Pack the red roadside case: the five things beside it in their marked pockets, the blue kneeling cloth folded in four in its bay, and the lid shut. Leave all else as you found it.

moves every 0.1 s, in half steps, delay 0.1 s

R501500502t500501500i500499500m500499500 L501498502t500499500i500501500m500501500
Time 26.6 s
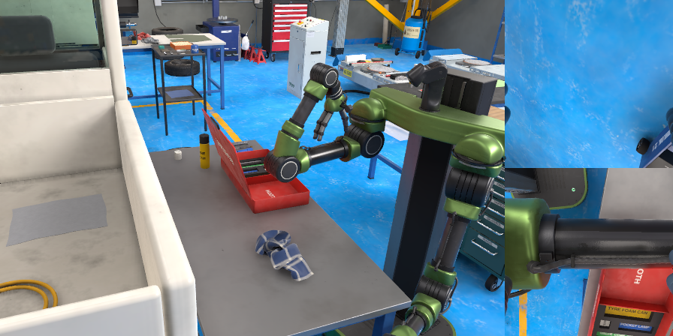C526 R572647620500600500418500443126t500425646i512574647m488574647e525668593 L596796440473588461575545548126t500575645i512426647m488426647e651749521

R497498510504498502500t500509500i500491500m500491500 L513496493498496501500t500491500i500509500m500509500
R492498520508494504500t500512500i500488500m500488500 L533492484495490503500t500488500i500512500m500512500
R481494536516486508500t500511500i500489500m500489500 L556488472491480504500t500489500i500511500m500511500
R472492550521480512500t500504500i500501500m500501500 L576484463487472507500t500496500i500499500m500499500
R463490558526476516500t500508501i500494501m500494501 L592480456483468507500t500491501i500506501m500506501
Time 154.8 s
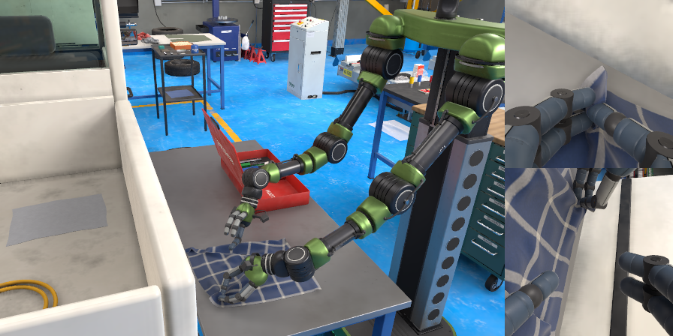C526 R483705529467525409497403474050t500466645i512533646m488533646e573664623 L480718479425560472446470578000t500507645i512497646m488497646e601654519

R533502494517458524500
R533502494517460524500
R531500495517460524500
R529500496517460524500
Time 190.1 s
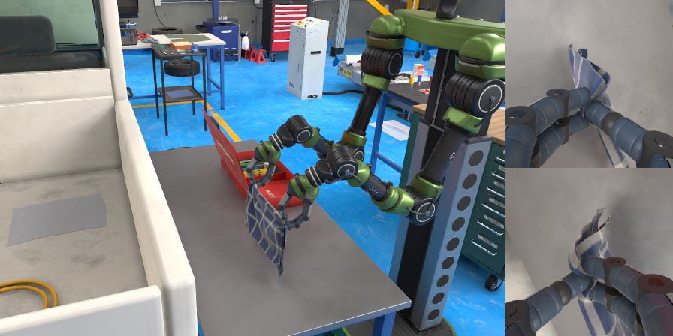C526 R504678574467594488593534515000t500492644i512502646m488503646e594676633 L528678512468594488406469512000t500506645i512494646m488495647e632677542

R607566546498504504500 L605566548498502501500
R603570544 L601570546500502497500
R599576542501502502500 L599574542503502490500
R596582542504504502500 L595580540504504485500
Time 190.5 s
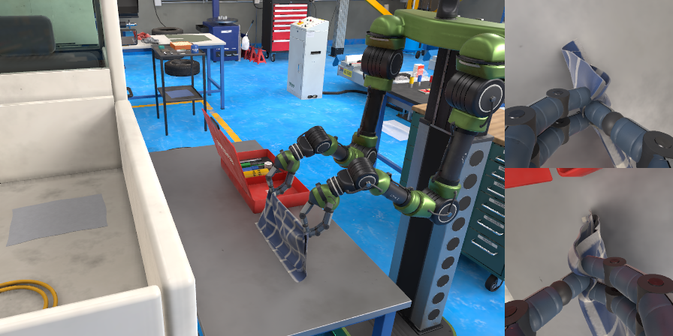C526 R521689581465593487592536512000t500492644i512502646m488503646e611681646 L545689519467593487406469515000t500506645i512494646m488495647e652681549

R593586541506504501500 L592584540506504481500
R594586539506504501500 L591586538506504481500
R594586539504504499500 L591586538505502479500
R593586537504504499500 L591584538505502479500
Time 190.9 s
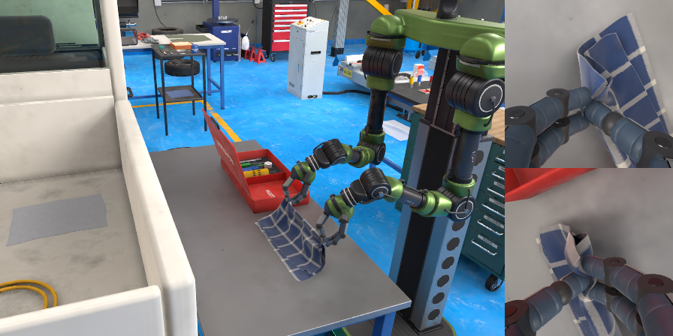C526 R536703587464593490592537511000t500492644i512502646m488503646e623681660 L560702525475596490404476516000t500506645i512494646m488495647e668681555

R587582536503504500500 L587580536506502481500
R571568530503502500500 L573566529506502484500
R553550523503502500500 L552550522503502488500
R532528514 L531528512
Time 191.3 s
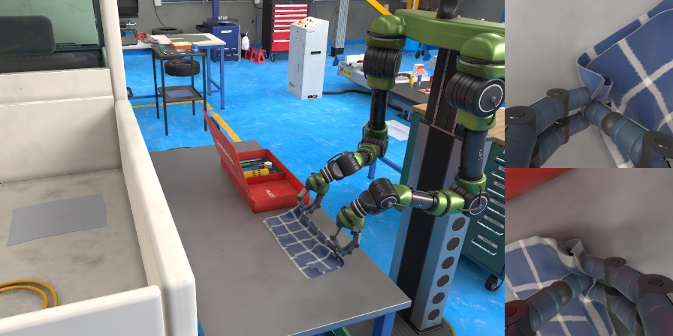C526 R550716593463593493592537510000t500492644i512502646m488503646e629679673 L574716531485599493402486517000t500506645i512494646m488495647e680679559

hold
hold
hold
hold
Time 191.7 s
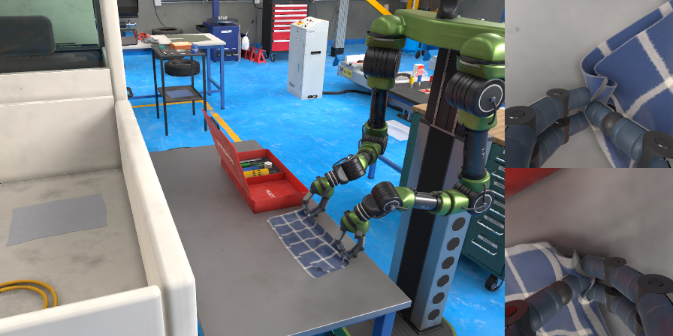C526 R554719595463593494592537510000t500492644i512502646m488503646e630678676 L577719533488599494402489517000t500506645i512494646m488495647e683678560

L501500502
Ri500483490m500480489 Lt500474484m500521489
R502500503t500514492i500492495m500490494 L503500500t500486491i500510494m500510494
R503500505t500495499i500511500m500510499 L506500498t500509498i500489499m500489499
R506500505t500481502i500517501m500517500 L508500497t500524500i500479500m500479500
R507498507t500477502i500524501m500526501 L510498497t500528501i500475501m500476500
R510496510i500521501m500521501 L512496496t500524502i500478501m500477501
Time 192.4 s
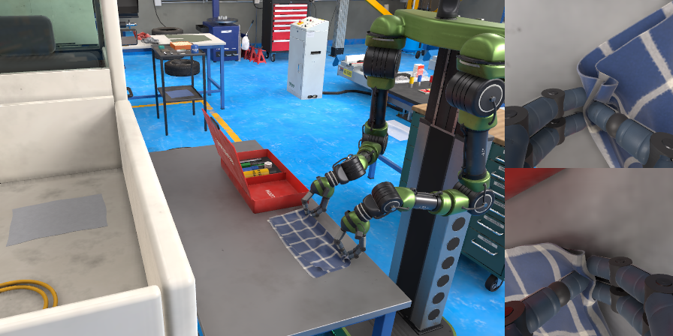C526 R554720595464593494592537510004t500488643i512509645m488509645e630678677 L578719533488599494402489517007t500512644i512487645m488488646e683678560

R512494516t500492500i500517501m500515501 L518494494t500511500i500488500m500487500
R517490524i500514501m500512501 L526490491i500495500
R520482528i500511501m500510501 L532482490i500499500m500498500
R520462525499506498500i500509501 L532460490500502500500
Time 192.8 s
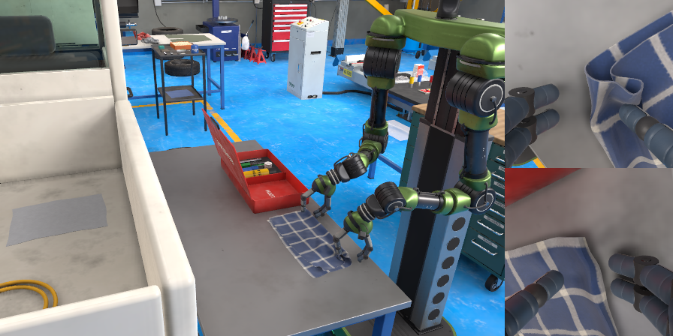C526 R556718597464593494592537510039t500470645i512526645m488526646e631678679 L580719532488599494402489517050t500534645i512467646m488467646e685678561

R514442517495516493500i500504501m500502501 L527442490502504499500
R503442498487544482500i500497500m500497500 L514448495500510497500
R491456477478572469500i500495500m500495500 L498466501499514496500
R482472461469596463500i500495500 L486484505501518494500
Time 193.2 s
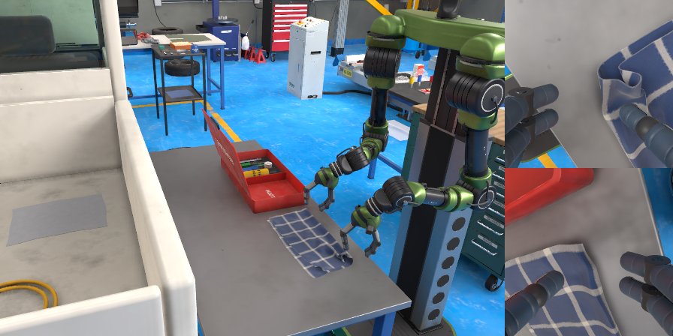C526 R558711600466594494594534502045t500471645i512534647m488532647e631677680 L585711530488599495402489519050t500534645i512467646m488467646e685677564

R477482455462606464500 L480492507501518494500
R477484455451610473500i500498500 L475494510502520496500
R478486459443610482500 L470496514500520497500
R483488466435606488500 L466496517500522497500
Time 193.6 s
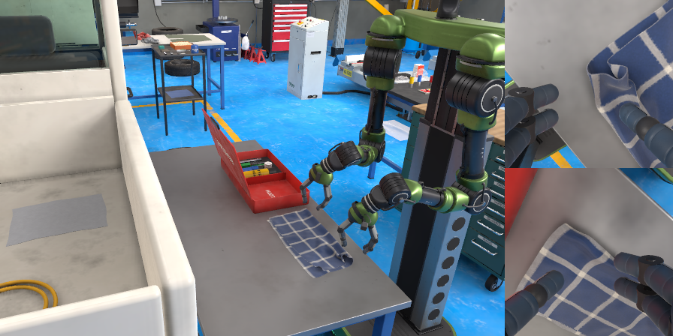C526 R555708593480597488584511447041t500471645i512529647m488528647e623681661 L582710531491599496404492529050t500534645i512467646m488467646e681679561

R483490470427602491500 L462496520500522497500
R486492473421598490500 L459498522500522497500
R490494475420596488500 L457498523502522499500
R494494477424598483500 L457500523502522499500
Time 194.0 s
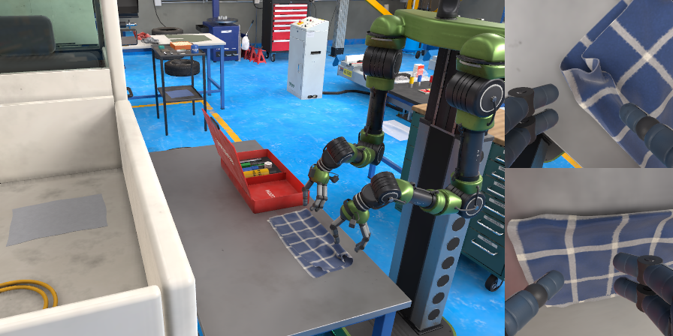C526 R552706587473590465541477412041t500471645i512528646m488528647e621682658 L576709534492600497409494540050t500534645i512467646m488467646e674680557

R496496481428600475500 L455498523502522499500
R497496482432602467500 L455498523502522499500
R497496482434602463500 L455498523502522499500
R500498483443604457500 L456498521500522497500
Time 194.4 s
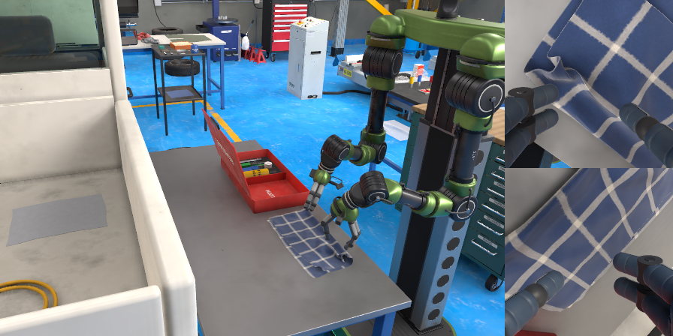C526 R551705583458575449488440421041t500471645i512528646m488528647e623681660 L569709537493600499414494551050t500534645i512467646m488467646e666681554

R503498483450604450500 L456498521500522497500
R503498483456604443500 L455498523499522498500
R503496483461604439500 L456498521499522498500
R504496482468604434500 L458498520499522498500
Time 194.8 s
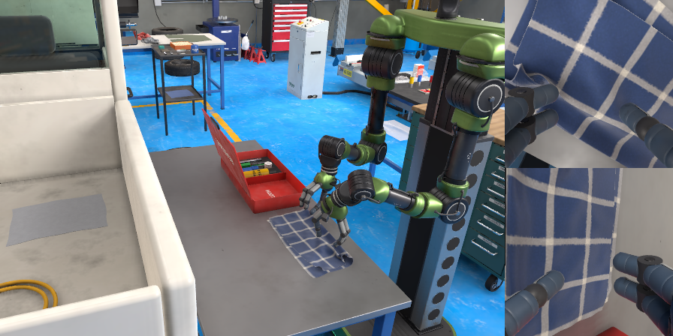C526 R550705580448572454436432464041t500471645i512528646m488528647e623682659 L561709541494600500421496561050t500534645i512467646m488467646e658682552

R504498482476602431500 L458498520500522497500
R506498481484600426500 L460498519500520497500
R507498483491600423500 L460498519499522496500
R509500481500600424500 L460498516498522497500
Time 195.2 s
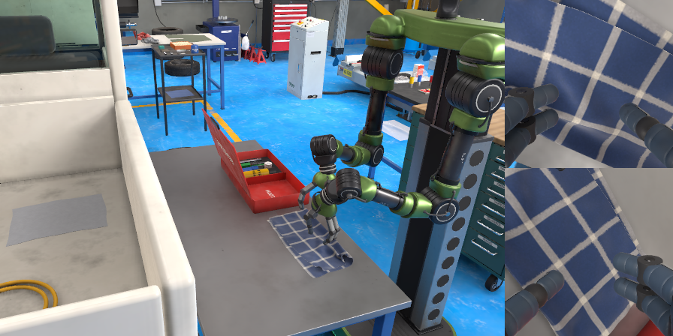C526 R551705577456585471410460519041t500471645i512528646m488528647e617682653 L554709544496600500429497570050t500534645i512467646m488467646e649681550

R512500482508602428500 L460498516498522497500
R516502481511606436500 L462496515499522498500
R520504480514610443500 L463496517500522497500
R523506484508616460500 L464496516500520497500
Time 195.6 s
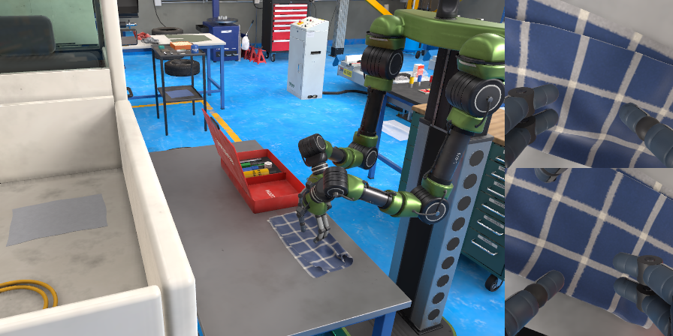C526 R552706575482598490426493567041t500471645i512528646m488528647e609681646 L548709546498600499438499578050t500534645i512467646m488467646e641680548

R525506480504618475500 L466496514500518497500
R531506471501612487500 L472496513500516497500
R536506454499596496500 L475494513502516499500
R539508438499568498500 L477494512502514499500
